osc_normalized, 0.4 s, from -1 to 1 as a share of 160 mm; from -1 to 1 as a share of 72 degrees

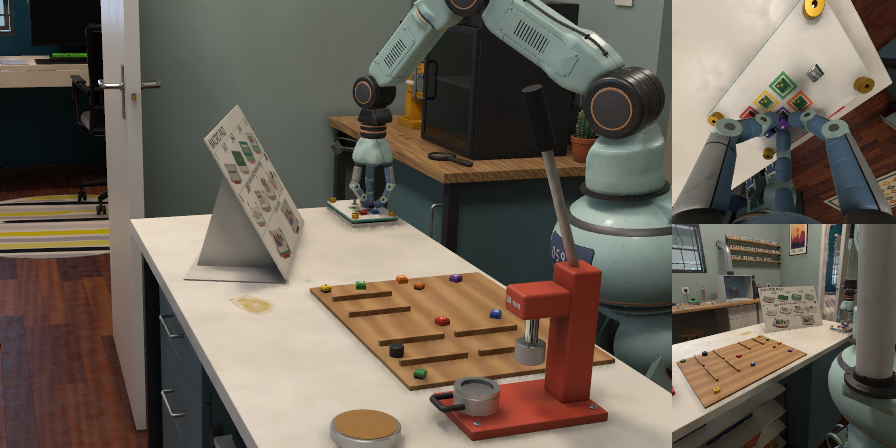R 290 -483 42, 0 1 -100, -96 -28 0, 15, tips 0 -16 146, 12 7 147, -14 8 146. Base. Camera 1094 1587 590, -32 -91 -26, -95 32 2

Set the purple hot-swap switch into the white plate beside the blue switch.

[0.001, 0.002, -0.037, 0.000, 0.000, 0.000, 0.99, 0.000, 0.000, 0.000, 0.002, 0.010, 0.005, 0.000, 0.000, 0.000, 0.000, 0.000, 0.000]
